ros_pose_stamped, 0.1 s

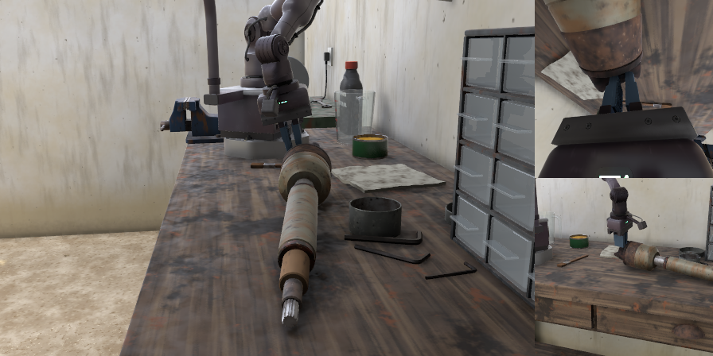R 234 -358 980, 16 15 -98, -92 -34 -21, 9. Camera 626 -1290 1169, -42 87 -25, 90 43 -2
pose: {position: {x: 0.2336, y: -0.3581, z: 0.9797}, orientation: {x: -0.818, y: 0.564, z: -0.026, w: 0.108}}
gripper: {position: 0.0089}

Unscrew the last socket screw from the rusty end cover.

pose: {position: {x: 0.2341, y: -0.3580, z: 0.9796}, orientation: {x: -0.814, y: 0.566, z: -0.035, w: 0.128}}
gripper: {position: 0.0239}
